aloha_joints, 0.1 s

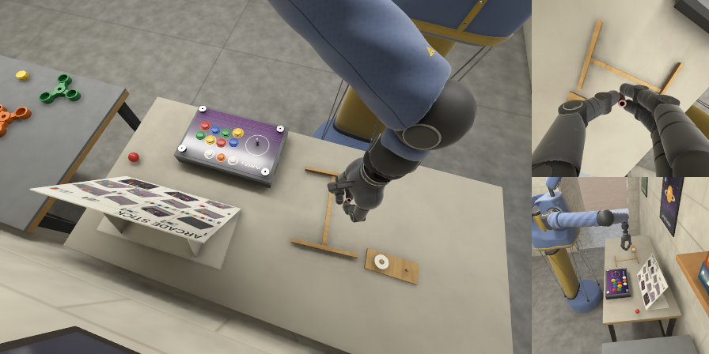R joints 100 25 -115 107 -68 2 -41, 713 -69 151, 0 0 -100, -86 -51 0, 1, tips 0 -12 176, 15 8 177, -15 15 178. Torso joints 809. Base. Camera 971 -183 765, -36 -17 -92, -40 92 -1
[1.748, 0.443, -2.004, 1.864, -1.187, 0.042, -0.709, 0.01, 0.000, -0.012, 0.176, 0.015, 0.008, 0.177, -0.015, 0.015, 0.178, 0.809, 0.000, 0.000, 0.000]

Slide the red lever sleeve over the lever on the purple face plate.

[1.761, 0.553, -2.022, 1.942, -1.196, 0.021, -0.670, 0.00, 0.000, -0.009, 0.175, 0.015, 0.009, 0.177, -0.015, 0.010, 0.176, 0.809, 0.000, 0.000, 0.000]
